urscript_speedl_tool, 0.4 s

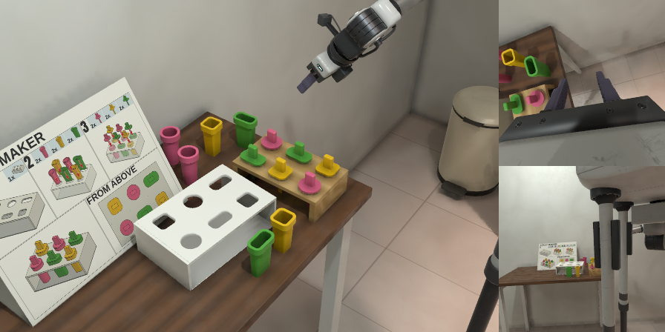R 138 847 1299, -43 82 37, 68 3 74, 53. Base. Camera 998, 0 65 76, 100 1 0

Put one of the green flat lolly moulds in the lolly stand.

speedl(in_tool([0.045, -0.203, 0.100, 0.10, 0.20, -0.18]), a=5)
rq_move(132)
set_base([0.000, 0.000, 0.000])
